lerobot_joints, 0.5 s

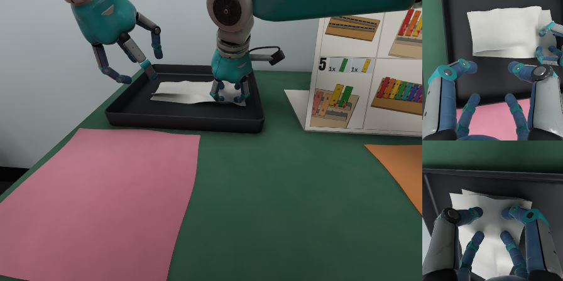R joints 75 12 -74 62 50 -72 -65, 592 -9 24, 45 -1 -90, -63 71 -32, 40, tips 0 -27 123, 26 0 122, 0 26 122, -27 0 123. L joints 62 52 -59 112 -123 75 23, 512 163 110, 44 -19 -88, 56 -71 43, 61, tips 0 37 123, 37 0 123, 0 -37 124, -37 0 123. Torso joints 444. Base. Head 4 40. Camera 161 6 226, 76 5 -64, 7 -100 0
{"right_j1.pos": 75.2, "right_j2.pos": 12.4, "right_j3.pos": -73.8, "right_j4.pos": 61.8, "right_j5.pos": 49.9, "right_j6.pos": -71.7, "right_j7.pos": -65.4, "right_grip.pos": 32, "right_thumb_x.pos": 0.0, "right_thumb_y.pos": -27.4, "right_thumb_z.pos": 123.4, "right_index_x.pos": 25.7, "right_index_y.pos": 0.0, "right_index_z.pos": 122.3, "right_middle_x.pos": 0.0, "right_middle_y.pos": 25.8, "right_middle_z.pos": 122.3, "right_ring_x.pos": -27.2, "right_ring_y.pos": 0.0, "right_ring_z.pos": 122.9, "left_j1.pos": 62.2, "left_j2.pos": 51.7, "left_j3.pos": -59.2, "left_j4.pos": 112.0, "left_j5.pos": -123.3, "left_j6.pos": 74.5, "left_j7.pos": 23.0, "left_grip.pos": 48, "left_thumb_x.pos": 0.0, "left_thumb_y.pos": 37.3, "left_thumb_z.pos": 123.1, "left_index_x.pos": 36.9, "left_index_y.pos": 0.0, "left_index_z.pos": 123.2, "left_middle_x.pos": 0.0, "left_middle_y.pos": -37.0, "left_middle_z.pos": 123.6, "left_ring_x.pos": -36.8, "left_ring_y.pos": 0.0, "left_ring_z.pos": 123.5, "t1.pos": 443.8, "forward.pos": 0.0, "left.pos": 0.0, "turn_left.pos": 0.0, "pan.pos": 4.0, "tilt.pos": 40.0}

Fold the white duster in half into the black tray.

{"right_j1.pos": 74.3, "right_j2.pos": 13.6, "right_j3.pos": -74.3, "right_j4.pos": 66.3, "right_j5.pos": 49.0, "right_j6.pos": -73.4, "right_j7.pos": -62.6, "right_grip.pos": 39, "right_thumb_x.pos": 0.0, "right_thumb_y.pos": -27.6, "right_thumb_z.pos": 123.4, "right_index_x.pos": 35.4, "right_index_y.pos": 0.0, "right_index_z.pos": 124.9, "right_middle_x.pos": 0.0, "right_middle_y.pos": 34.7, "right_middle_z.pos": 125.3, "right_ring_x.pos": -27.6, "right_ring_y.pos": 0.0, "right_ring_z.pos": 123.0, "left_j1.pos": 62.2, "left_j2.pos": 51.7, "left_j3.pos": -59.2, "left_j4.pos": 112.0, "left_j5.pos": -123.3, "left_j6.pos": 74.5, "left_j7.pos": 23.0, "left_grip.pos": 49, "left_thumb_x.pos": 0.0, "left_thumb_y.pos": 37.5, "left_thumb_z.pos": 123.0, "left_index_x.pos": 37.0, "left_index_y.pos": 0.0, "left_index_z.pos": 123.2, "left_middle_x.pos": 0.0, "left_middle_y.pos": -37.2, "left_middle_z.pos": 123.6, "left_ring_x.pos": -37.0, "left_ring_y.pos": 0.0, "left_ring_z.pos": 123.4, "t1.pos": 443.7, "forward.pos": 0.0, "left.pos": 0.0, "turn_left.pos": 0.0, "pan.pos": 4.0, "tilt.pos": 40.1}
